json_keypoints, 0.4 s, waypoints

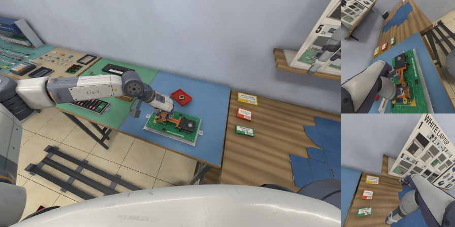R 410 -450 367, 0 0 -100, 62 -79 0, 96, tips 15 -12 123, 21 106 124, 4 106 125, -13 107 122, -28 104 102. L 454 -8 84, 8 1 -100, 9 100 2, 13, tips 15 -27 124, 16 -66 125, 6 -43 74, -10 -40 66, -22 -39 60. Base. Head -5 54. Camera 123 -7 563, 59 -5 -81, -9 -100 0
{"right": {"points": [409.9, -450.2, 486.7, 374.2, -404.3, 366.7, 445.8, -495.6, 366.6], "thumb": [15.0, -12.0, 123.1], "index": [21.1, 105.6, 124.2], "middle": [4.0, 106.3, 125.3], "ring": [-12.5, 106.7, 121.6], "little": [-28.1, 104.4, 102.2]}, "left": {"points": [444.5, -8.7, 203.9, 455.8, 8.5, 84.6, 452.7, -24.0, 84.1], "thumb": [15.2, -27.1, 124.4], "index": [15.6, -66.2, 125.3], "middle": [5.9, -43.3, 74.1], "ring": [-9.7, -40.4, 65.7], "little": [-21.5, -39.4, 59.7]}, "base": [0.0, 0.0, 0.000], "head": [-0.089, 0.941]}

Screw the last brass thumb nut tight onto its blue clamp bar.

{"right": {"points": [409.9, -449.9, 486.8, 374.2, -404.1, 366.8, 445.8, -495.3, 366.7]}, "left": {"points": [433.1, -11.0, 201.9, 453.0, 7.6, 83.9, 453.2, -24.9, 83.3], "thumb": [14.9, -26.9, 124.4], "index": [15.7, -65.2, 125.2], "middle": [6.2, -42.9, 73.8], "ring": [-9.8, -40.5, 65.4], "little": [-21.0, -39.2, 59.0]}, "base": [0.0, -0.1, 0.000]}
